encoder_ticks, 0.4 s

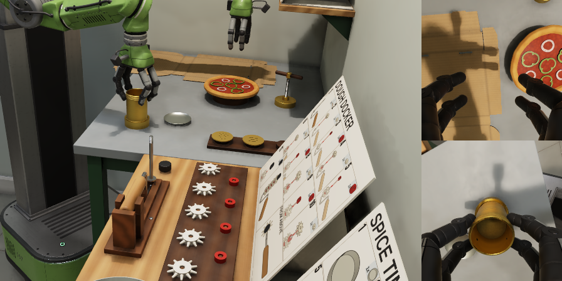R joints -25 -13 57 62 131 134 -38, 453 -22 86, 0 0 -100, -97 -23 -1, 41, tips 19 -29 146, 18 28 146, -18 28 146, -18 -28 146. L joints 36 -16 75 50 125 142 -152, 419 443 150, 0 0 -100, 49 -87 0, 71, tips 18 44 146, 18 -44 147, -18 -44 147, -18 43 147. Torso joints 782. Base. Camera 1425 -793 605, -59 66 -46, 72 69 6
1763,1904,2693,2752,3534,3569,1618,41,19,-29,146,18,28,146,-18,28,146,-18,-28,146,2456,1870,2904,2620,3468,3660,319,71,18,44,146,18,-44,147,-18,-44,147,-18,43,147,782,0,0,2048

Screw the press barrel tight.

1763,1955,2582,2833,3497,3620,2209,25,18,-14,142,18,7,140,-18,6,139,-18,-7,139,2455,1872,2903,2618,3467,3661,320,72,18,43,146,18,-44,147,-18,-44,147,-18,44,147,782,0,0,2048
